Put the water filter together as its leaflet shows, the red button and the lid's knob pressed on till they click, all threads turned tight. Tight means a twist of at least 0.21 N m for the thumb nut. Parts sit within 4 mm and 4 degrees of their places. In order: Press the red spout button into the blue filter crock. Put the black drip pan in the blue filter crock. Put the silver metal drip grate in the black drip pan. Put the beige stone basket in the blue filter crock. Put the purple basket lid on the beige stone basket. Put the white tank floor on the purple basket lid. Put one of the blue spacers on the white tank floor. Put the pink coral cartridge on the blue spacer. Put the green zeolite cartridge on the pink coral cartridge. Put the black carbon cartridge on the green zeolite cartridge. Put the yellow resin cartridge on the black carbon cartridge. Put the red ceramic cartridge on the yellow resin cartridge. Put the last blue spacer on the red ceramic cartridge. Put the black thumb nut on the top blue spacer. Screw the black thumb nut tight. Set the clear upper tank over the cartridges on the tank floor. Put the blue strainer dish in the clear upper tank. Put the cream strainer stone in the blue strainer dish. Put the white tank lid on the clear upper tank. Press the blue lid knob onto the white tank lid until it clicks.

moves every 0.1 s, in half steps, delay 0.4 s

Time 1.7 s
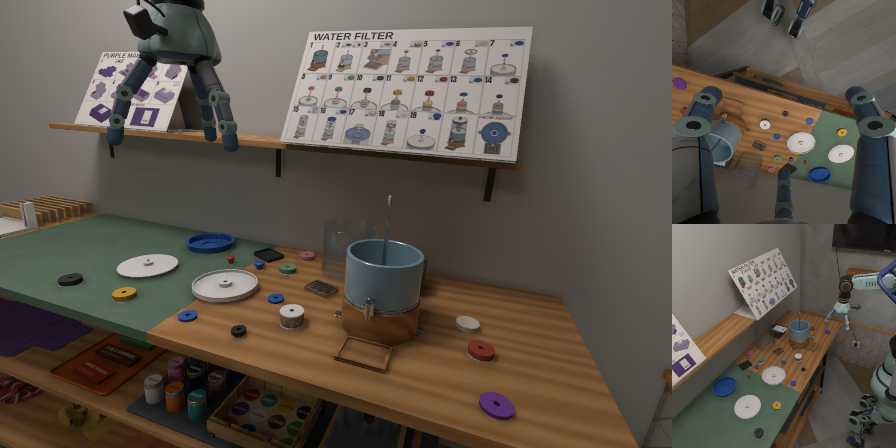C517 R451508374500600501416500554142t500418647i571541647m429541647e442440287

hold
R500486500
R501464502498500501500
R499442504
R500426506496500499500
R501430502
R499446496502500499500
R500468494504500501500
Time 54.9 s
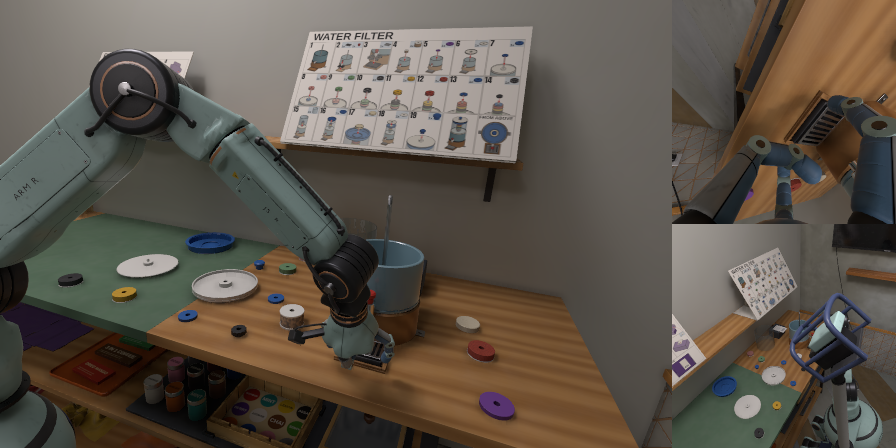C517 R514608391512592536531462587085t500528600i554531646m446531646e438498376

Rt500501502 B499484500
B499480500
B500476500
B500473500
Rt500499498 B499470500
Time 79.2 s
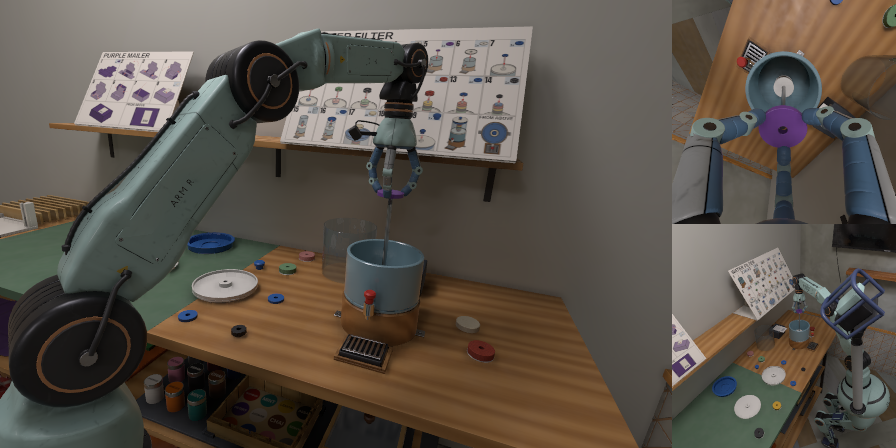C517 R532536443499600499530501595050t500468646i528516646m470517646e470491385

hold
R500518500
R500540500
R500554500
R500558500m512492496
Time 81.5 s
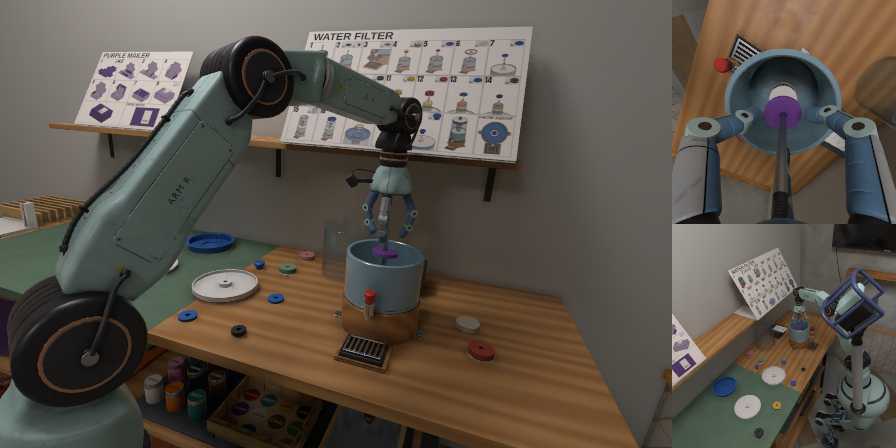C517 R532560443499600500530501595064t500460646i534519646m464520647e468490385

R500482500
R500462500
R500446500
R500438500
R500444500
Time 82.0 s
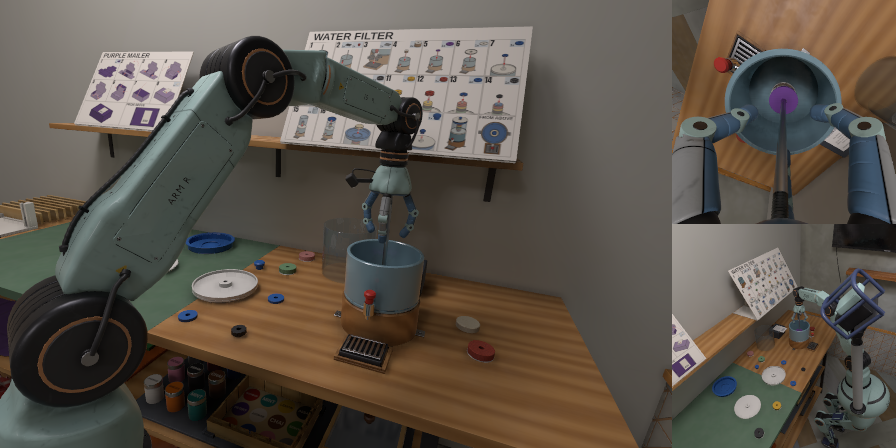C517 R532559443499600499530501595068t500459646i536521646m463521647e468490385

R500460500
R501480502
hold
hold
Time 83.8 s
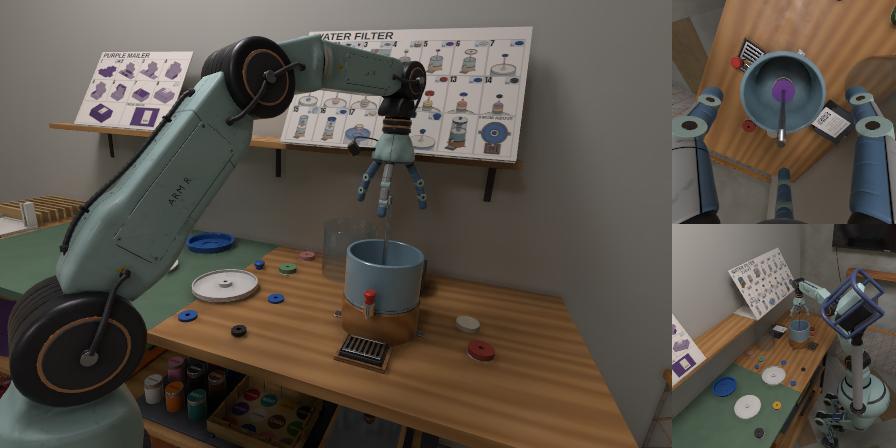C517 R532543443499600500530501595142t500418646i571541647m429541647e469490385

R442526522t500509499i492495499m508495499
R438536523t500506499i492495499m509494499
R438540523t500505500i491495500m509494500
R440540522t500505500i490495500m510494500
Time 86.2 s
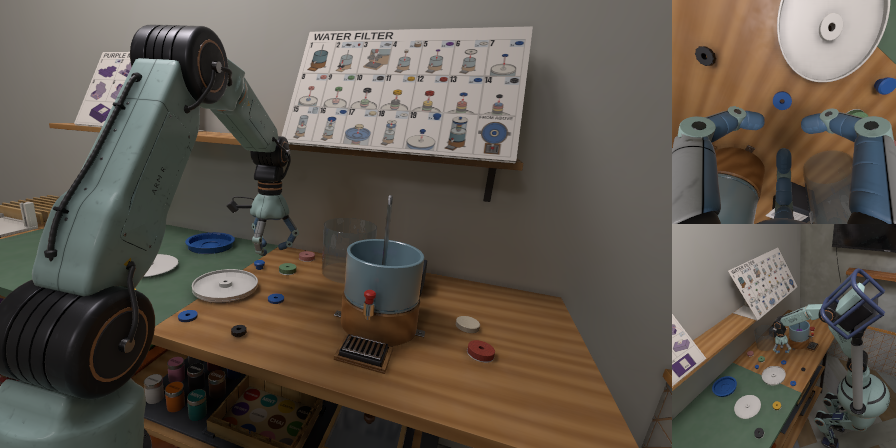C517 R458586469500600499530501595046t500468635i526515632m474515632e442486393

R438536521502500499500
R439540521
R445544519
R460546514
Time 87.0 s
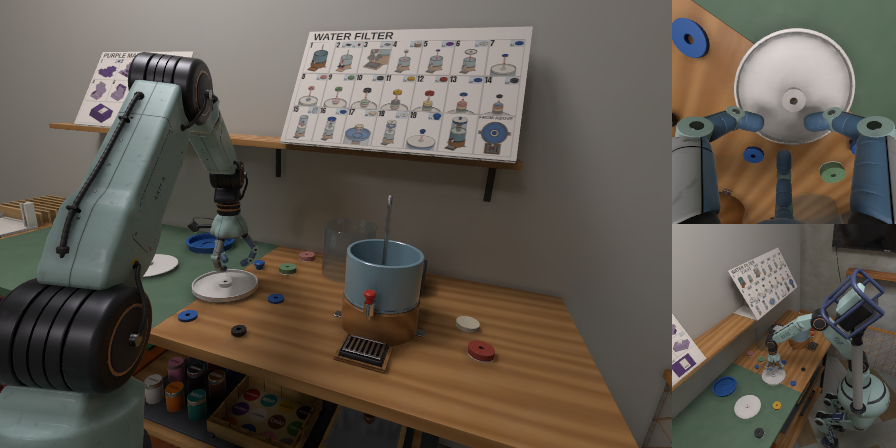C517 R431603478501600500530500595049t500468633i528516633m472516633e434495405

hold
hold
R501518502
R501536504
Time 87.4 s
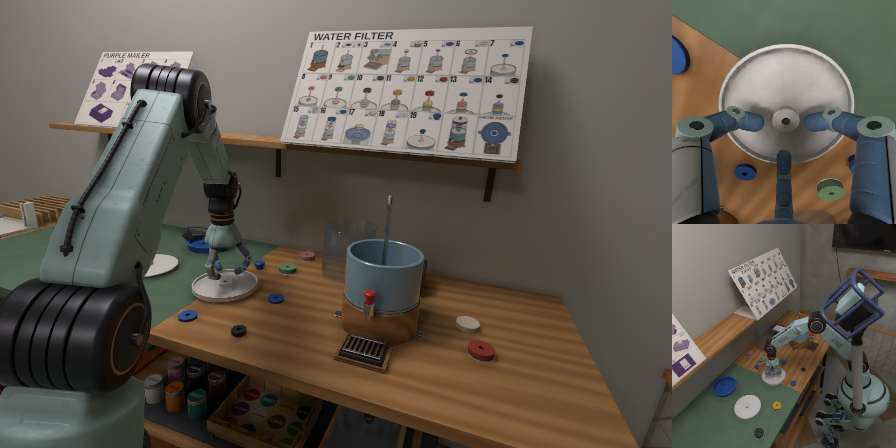C517 R429608479500600500530500595049t500468633i528516633m472516633e433497407

R501540504
R501534502
R500520500
R500506500
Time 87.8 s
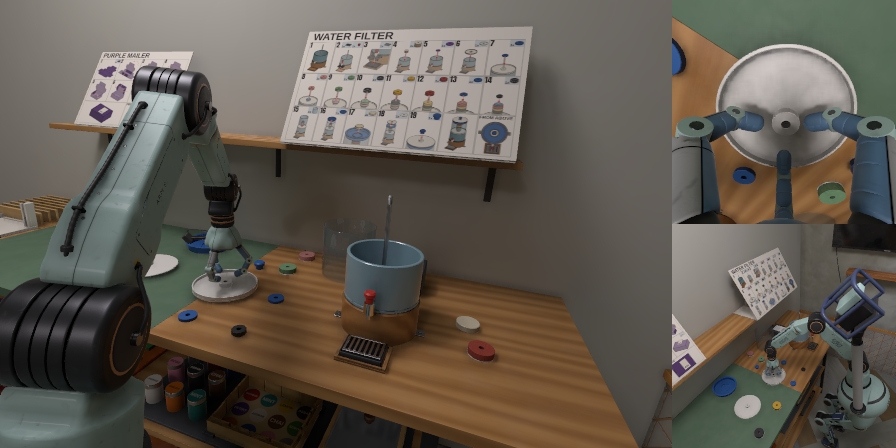C517 R429612479500600500530500595049t500468633i528516633m472516633e433499409

hold
hold
Rt500512500i490495500m510494500
hold
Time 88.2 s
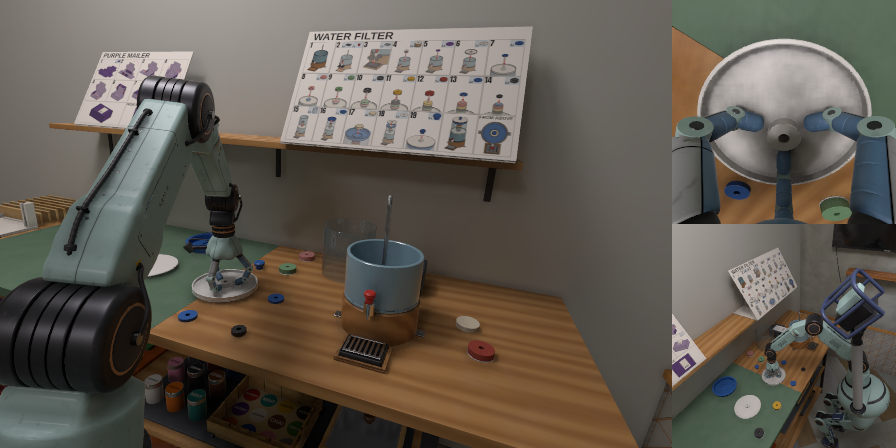C517 R429616479500600500530500595048t500468633i528516633m472516633e433501411

R500500500t500510499i489494500m511494500
Rt500502498i497498498m503498498
Rt500507494i491495492m510494492
Rt500513491i485491487m516491487
Rt500514491i483490487m517490487
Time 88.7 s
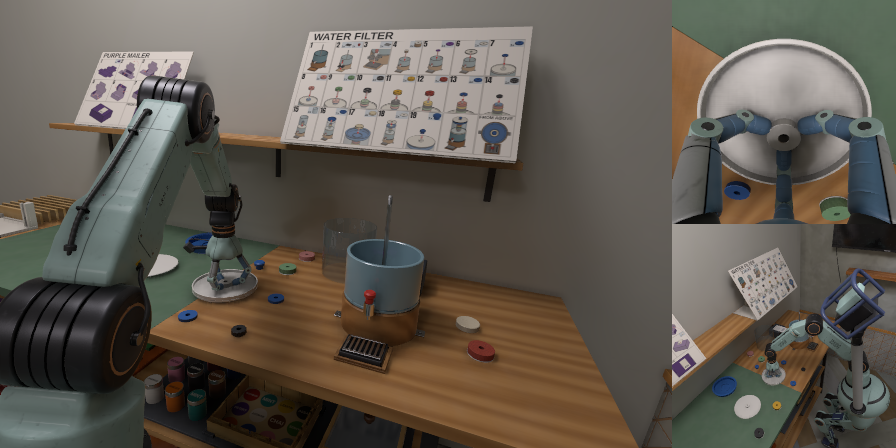C517 R429616479500600500530500595031t500477634i520512634m479512634e433501411

Ri484490488
hold
hold
hold
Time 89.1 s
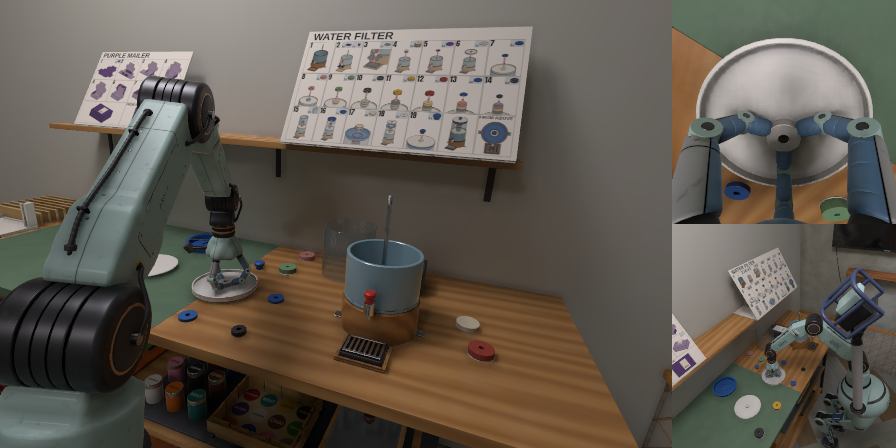C517 R429616479500600500530500595029t500478632i520511632m480512631e433501411

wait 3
R506474498500498500500
R513448495500494500500
R532430489501484502500
R554424484501472502500
R567424479501466502500
R571428478500466500500
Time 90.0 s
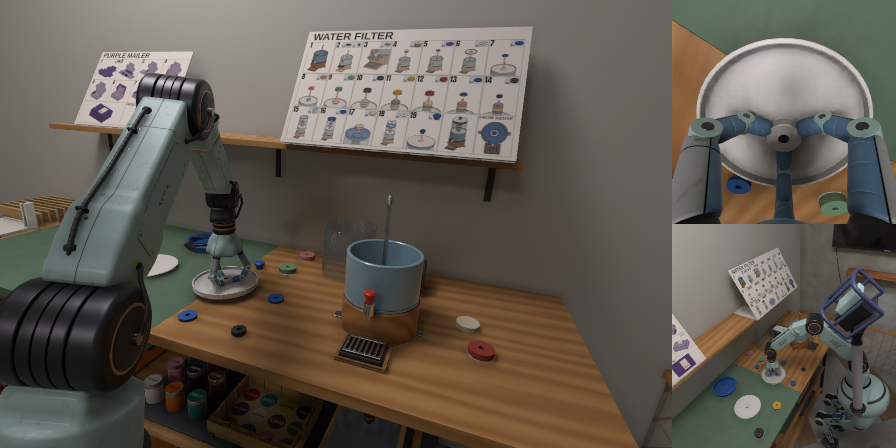C517 R430611479500600500528500596029t500478632i520512632m480512631e434498408

R571428480500464500500
R571426480500464500500
R569428479500466500500
R569428479500466500500
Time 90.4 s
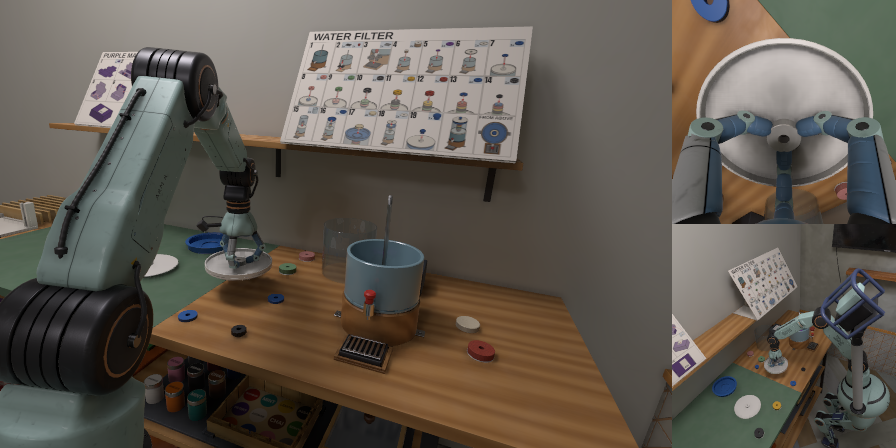C517 R444595475499600501505499600029t500478632i520512632m480512631e439490399

R571424480500464500500
R569426481500464500500
R568426481499466498500
R568428481499466498500
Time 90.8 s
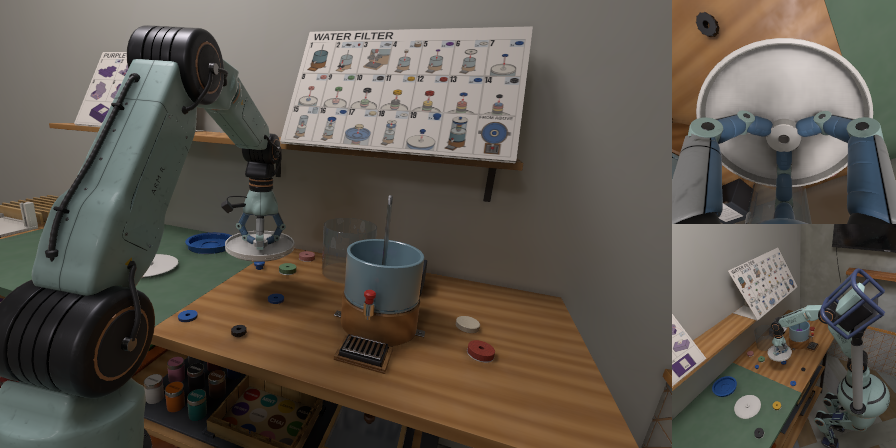C517 R460578470498600501477498597029t500478632i520512632m480512631e443484390

R569426481499464498500
R568426481499464498500
R564424483499462498500i484489488m516489489
R566424482499462498500
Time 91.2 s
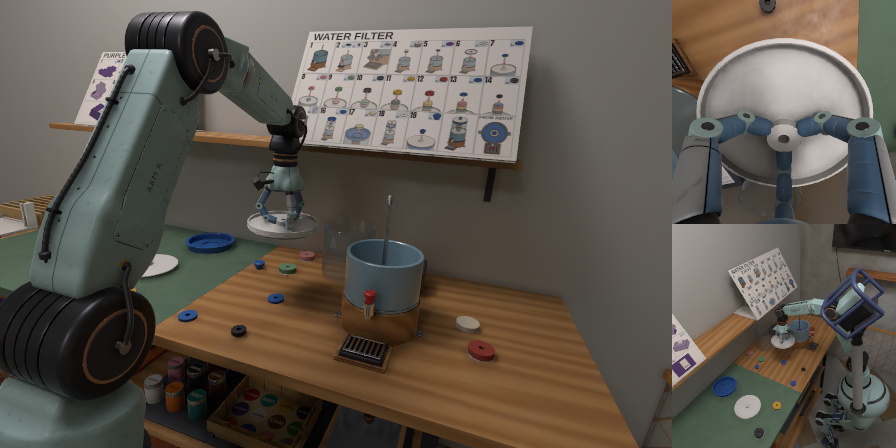C517 R475562465498600501452498588029t500478632i520512632m480512631e446482385

R566428482499464498500
R566430482497464499500
R556450483498474501500
R545472485500484500500
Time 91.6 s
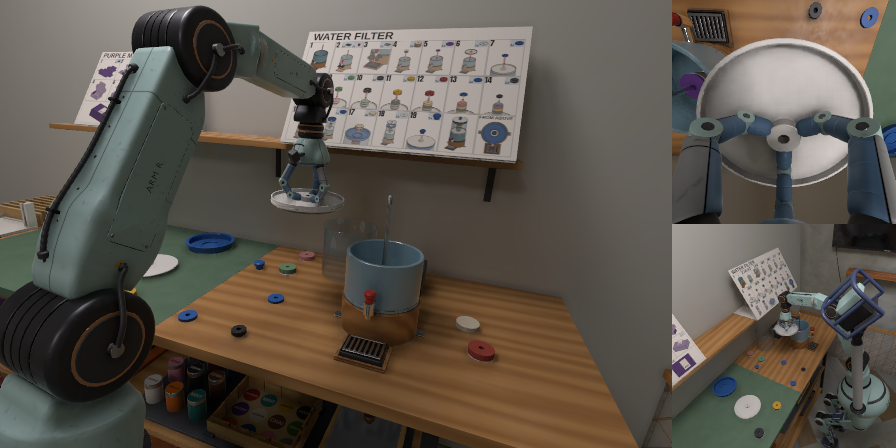C517 R490545461499600501429499570029t500478632i519511632m480511632e450482384

R526488489
R507496496499498498500
hold
hold
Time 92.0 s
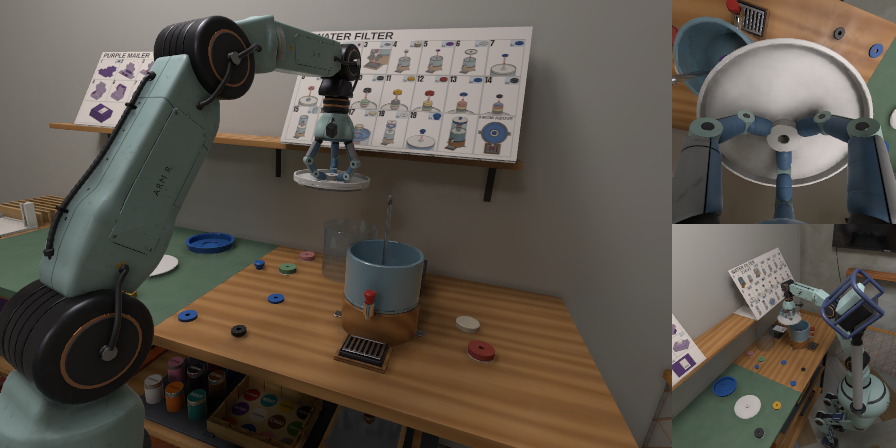C517 R502533457499600500416499554029t500478632i519511632m480511632e455484385

hold
R520500491
R542502481
R559502474
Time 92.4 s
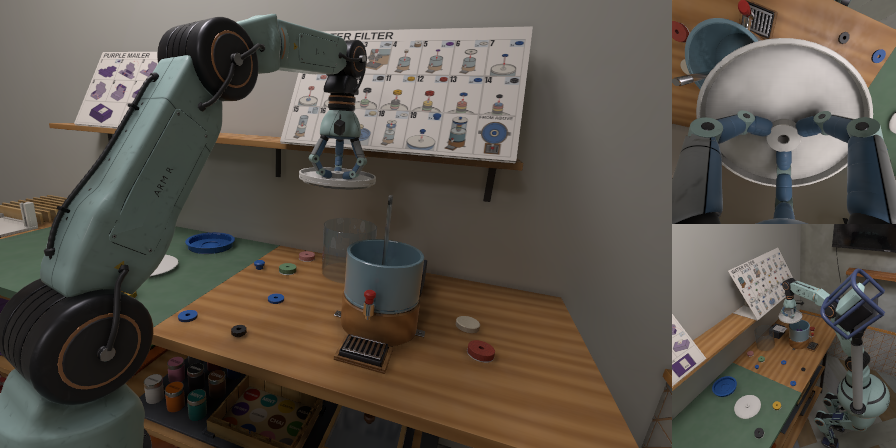C517 R503533456500600500415500553029t500478632i519511632m480511632e456484385

R569502468499500498500
R575502466497500499500
R574502469497500499500
R570504470
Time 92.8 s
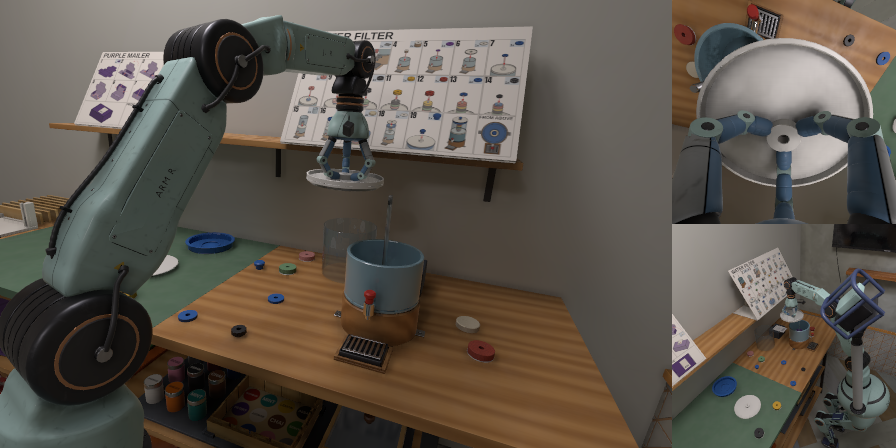C517 R511533453500600500416500553029t500478632i519511632m480511632e459485385

R562504471499500498500
R536510481
R515518493
R504520499
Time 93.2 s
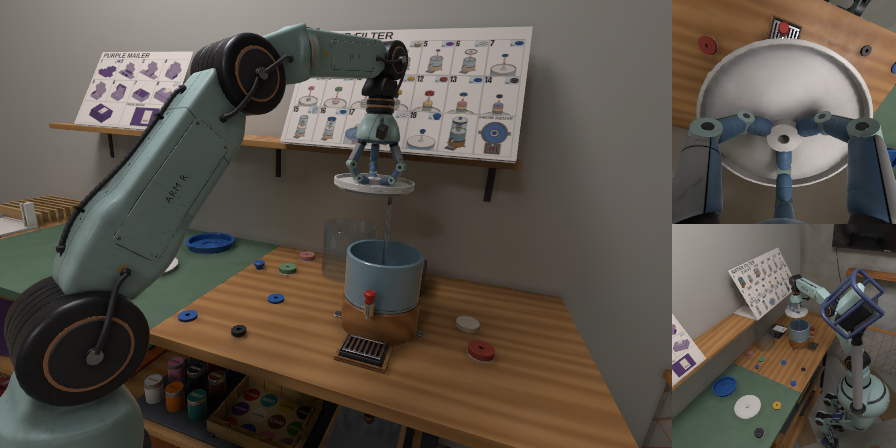C517 R527534446501600498415501553029t500478632i519511632m480511632e467490386

R500516500
R500508500i485488488
hold
hold
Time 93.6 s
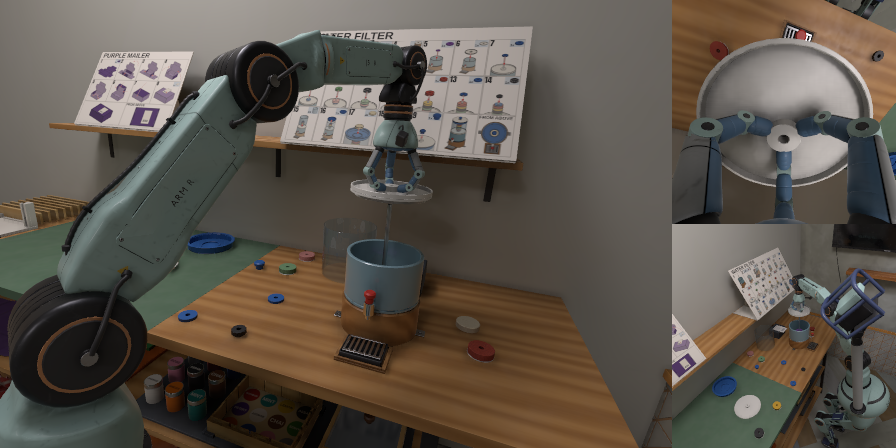C517 R532538443501600498415502553029t500478632i519511632m480511632e470491386

hold
R498516501
R498534501m515488489
R500548500
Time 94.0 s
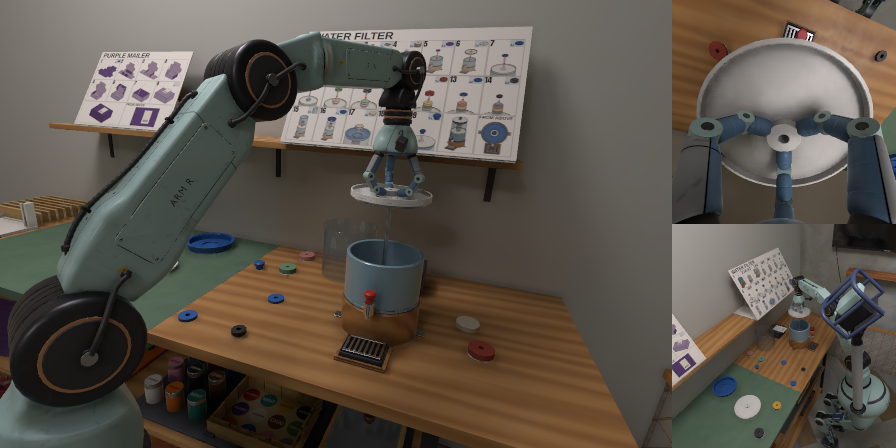C517 R532539443501600498415502553029t500478632i520511632m480511631e469491385

R500554500
R498556501
R498554501
R498544501
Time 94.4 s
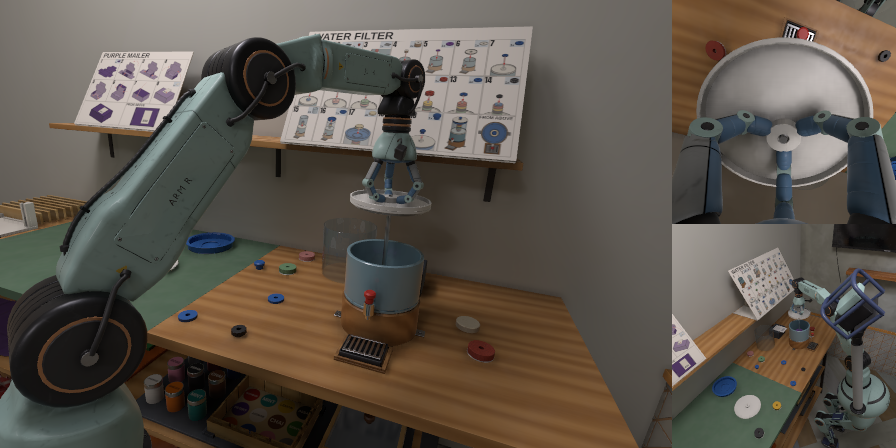C517 R532546443501600498415502553029t500477632i520511632m480511631e469490385

R498532501
R500518500
hold
hold
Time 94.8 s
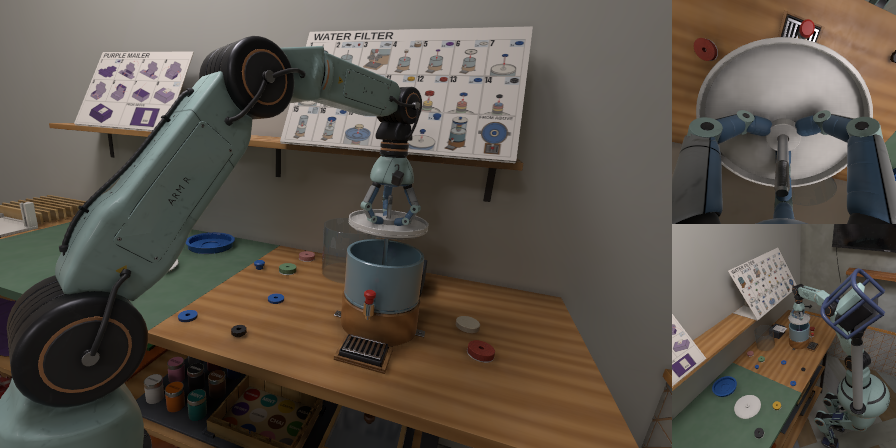C517 R532557443501600498415502553029t500477632i520511631m480510631e468490385

hold
Rt500508496i492494495m508494495
Rt500499500i499500500m501500500
Rt500498500i502501500m498501500
Rt500496500i504502500m496502500
Rt500492500i508505501m493504501
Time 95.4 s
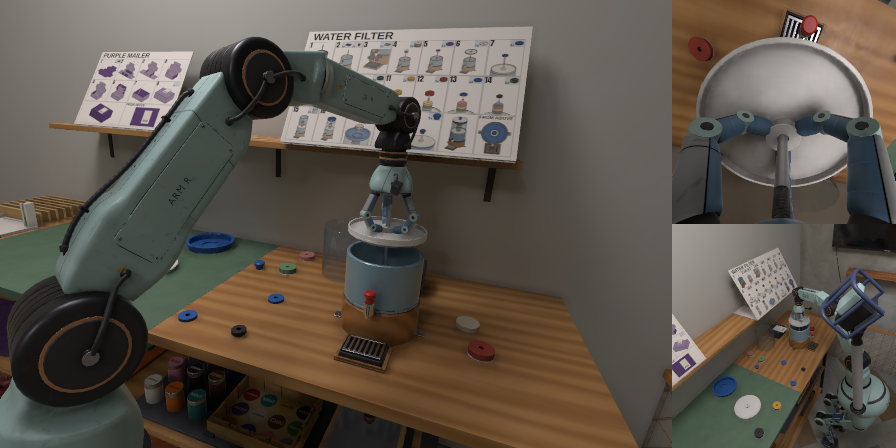C517 R532560443501600498415502553030t500476633i520510632m480511632e468490385

Rt500492500m493505501
Rt500495500
Rm498502500
hold
hold
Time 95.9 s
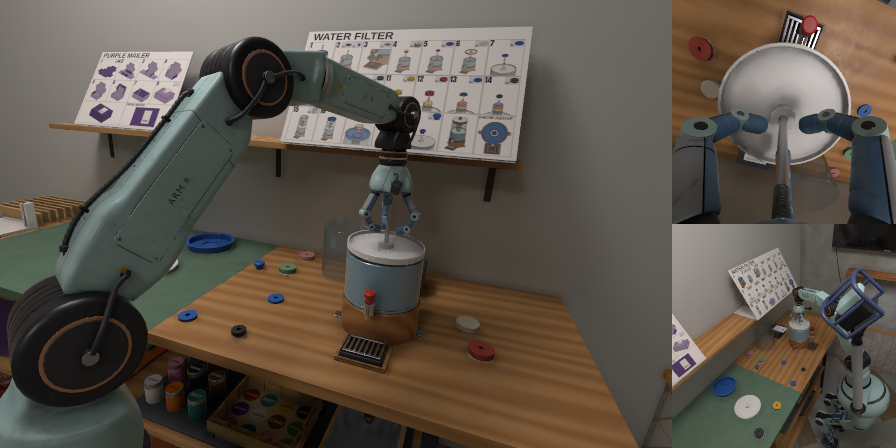C517 R532559443501600498415502553045t500469633i526514633m474514633e468490385

R500486500
R500462500
R500440500
R500428500
R492430496
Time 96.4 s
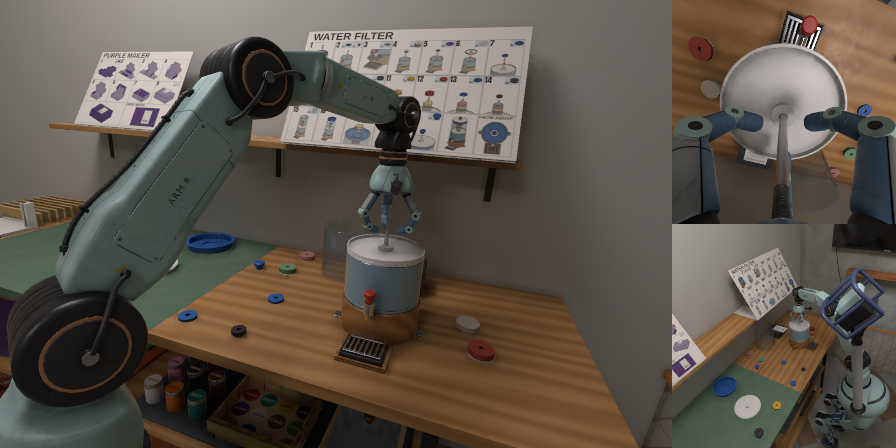C517 R532559443501600498415502553049t500467633i528516633m472516633e468490385

R477442489
R454466482499502498500
R424500475
R409532480
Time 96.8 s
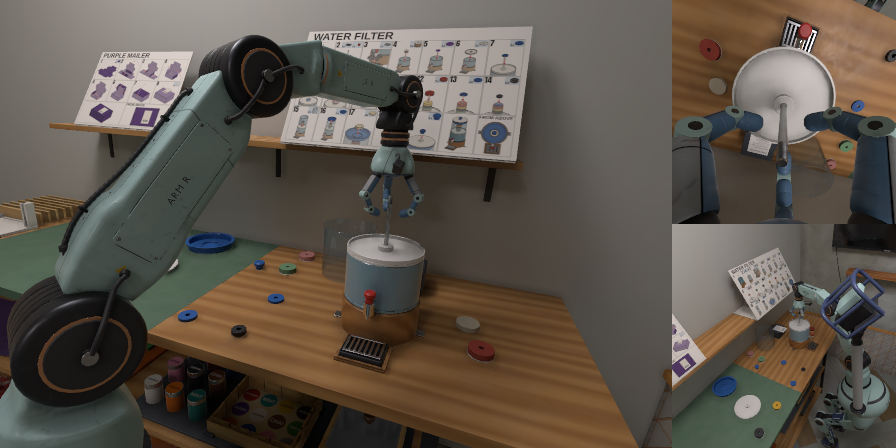C517 R532546443501600498415502553049t500467633i528516633m472516633e468489385

R410554495502500499500
R420568512
R428574524501498502500
R433580533501496504500
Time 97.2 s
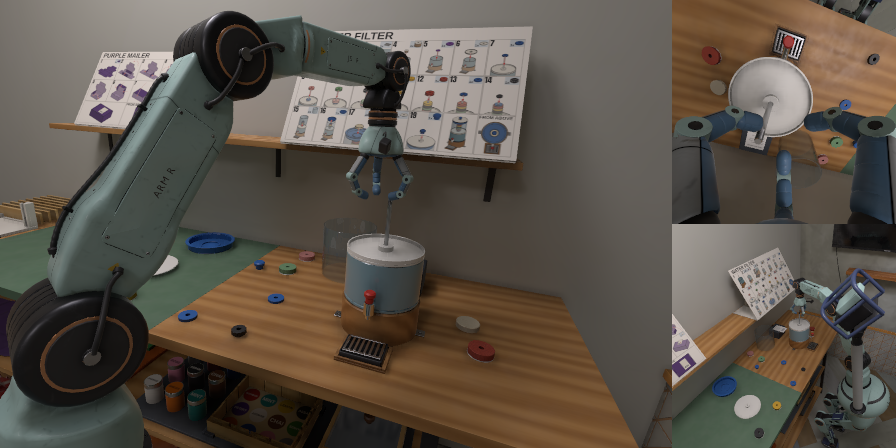C517 R519542439502600498416503554049t500467633i528516633m472516633e456480377

R438580536
R438584540503498501500
R442580541503498501500
R440582541
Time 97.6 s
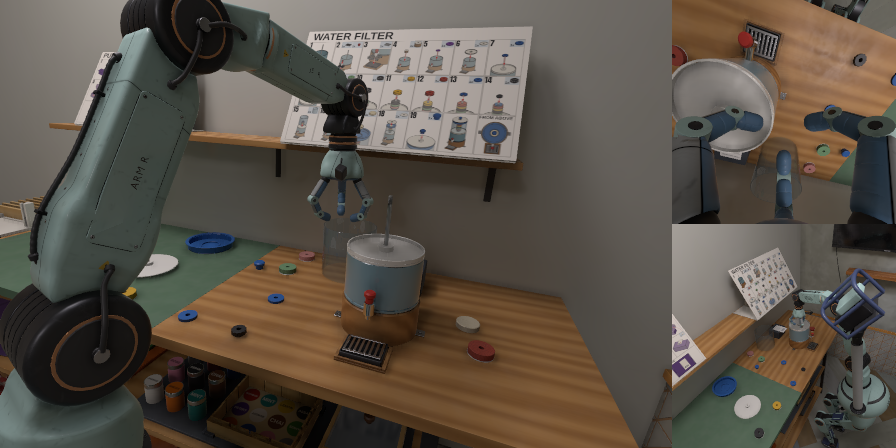C517 R502557442502600499415503553049t500467633i528516633m472516633e449478375

R440580541500498500500
R440580541500500500500
R440578541
R440582540501502502500
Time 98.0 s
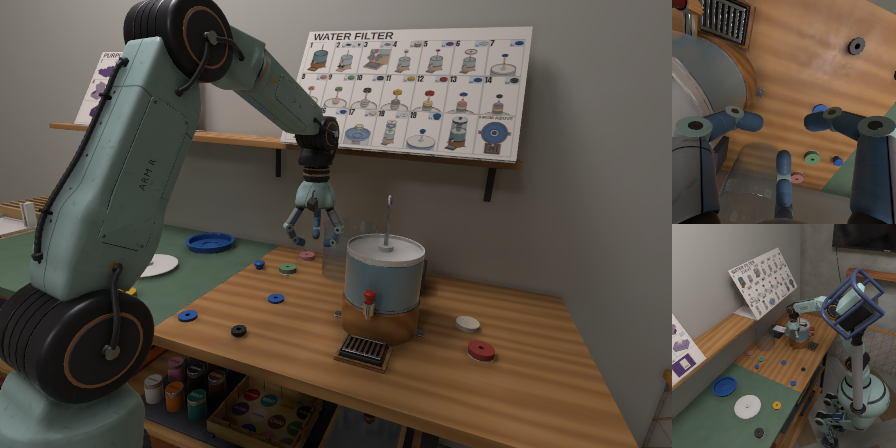C517 R489575451501600500415501552049t500467633i528516633m472516633e449481382

R441584537501502502500
R453578531501502502500
R470564519503502501500
R486544509503502501500
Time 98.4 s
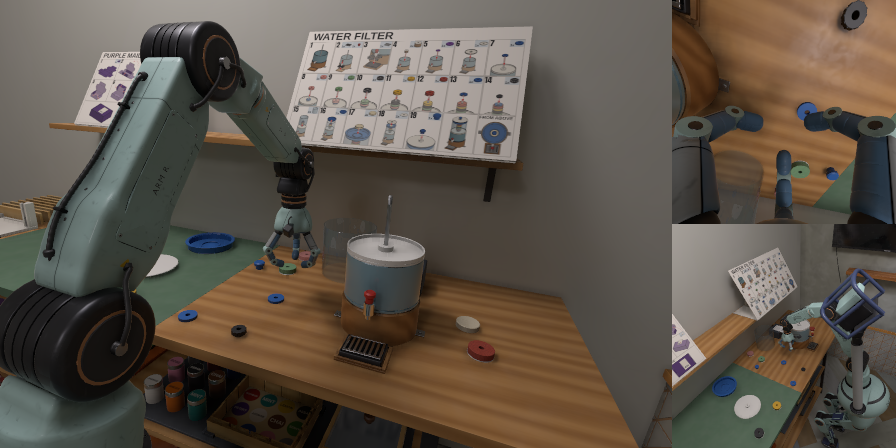C517 R475593461501600499415502552049t500467633i528516633m472516633e448487393

R494518502
hold
R500500500
hold
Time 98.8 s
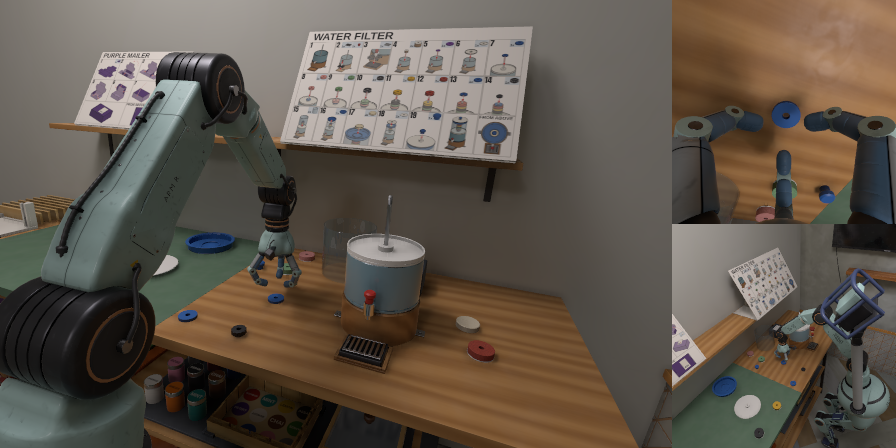C517 R466609466501600499415501553049t500467633i528516633m472516633e448493401

hold
hold
R503520501
R503540503
R503542503
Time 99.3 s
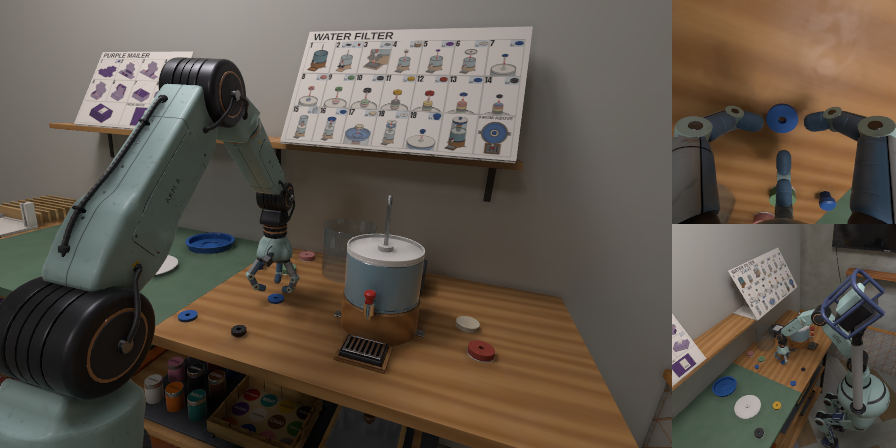C517 R466611467500600500416500554049t500467633i528516633m472516633e448494401

R503536501
R502520499
hold
Rm500500501
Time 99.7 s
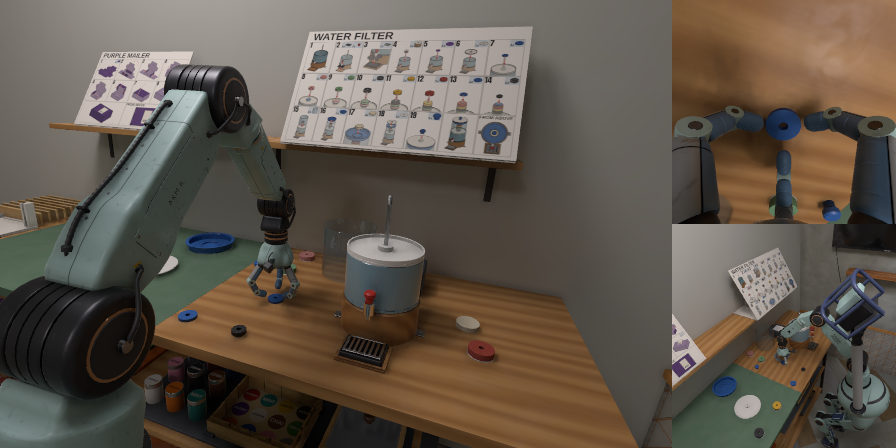C517 R466617467500600500416500554049t500467633i528516633m472516633e449497405

hold
Ri500501501
hold
Rt500506500i494497500m505497501
Rt500512500i489494500m511494500
R500502500m510494500
Rt500502500i499500500m501500500
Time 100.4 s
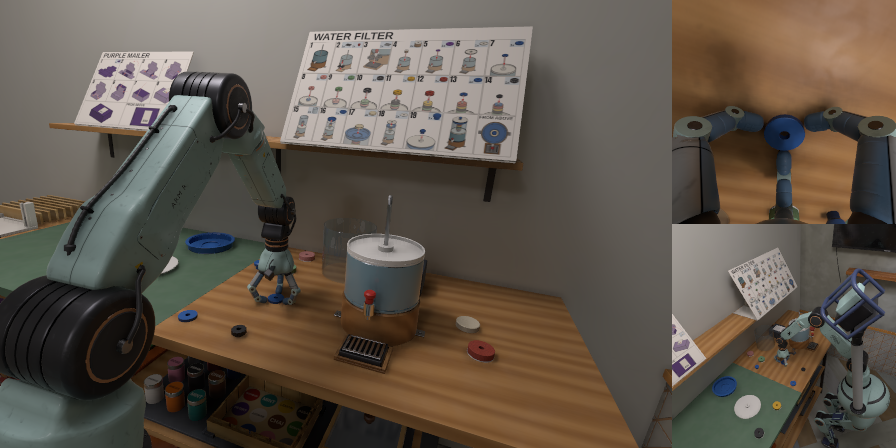C517 R467619467500600500416500554049t500467633i528516633m472516633e449498406

Rt500503497i496498497m503498497
Rt500506496i493496495m507496495
Rt500507496i491495495m509494495
hold
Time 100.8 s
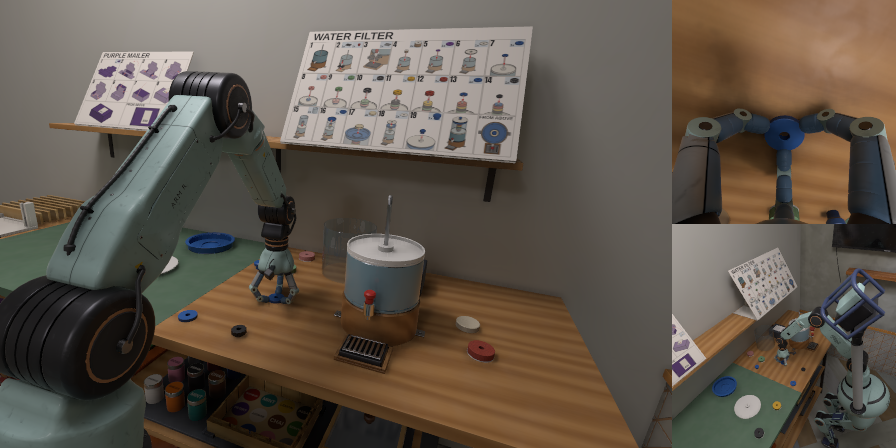C517 R467619467500600500416500554037t500474634i523513634m477514634e449498405

hold
hold
R504474499
R509448497
R523428494
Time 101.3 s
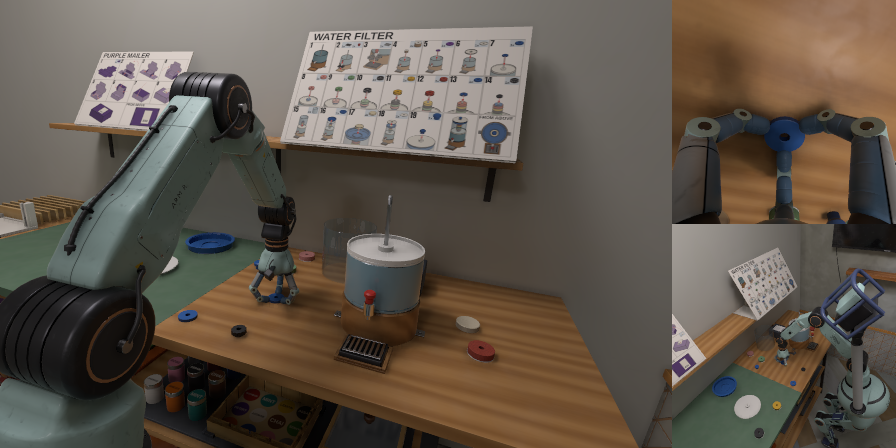C517 R467620467500600500416500554037t500474633i523513632m477514632e449498406

R537418490
R549414488
R554414486498500501500
R554416486
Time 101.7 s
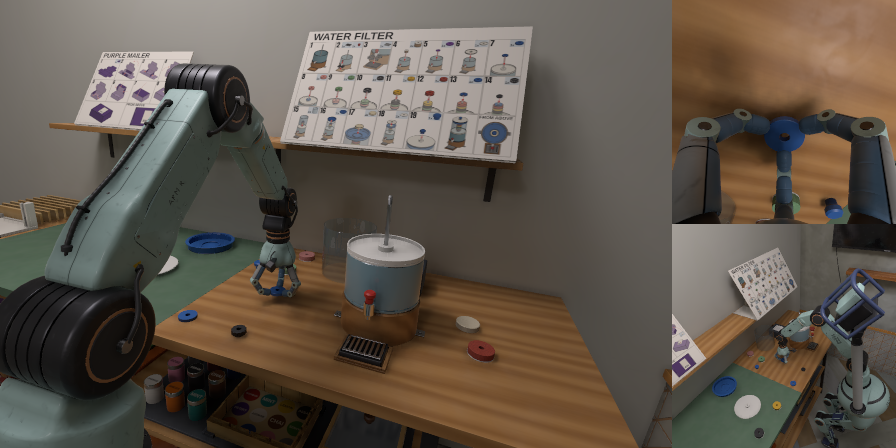C517 R469610466500600500416500554037t500474633i523513632m477514632e449494401

R553418488
R553420488
R555414488
R553416488
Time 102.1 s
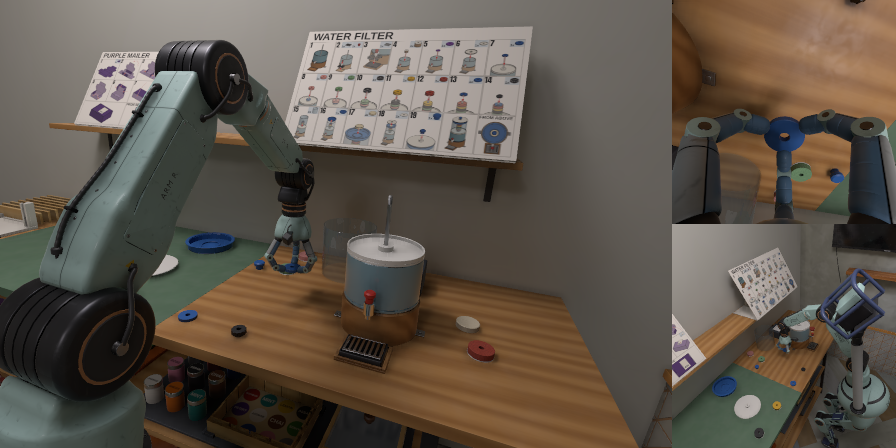C517 R481591463500600500416500554037t500474633i523513632m477514632e451487393

R551416489
R549418490497502499500
R549416488
R551416487497502499500
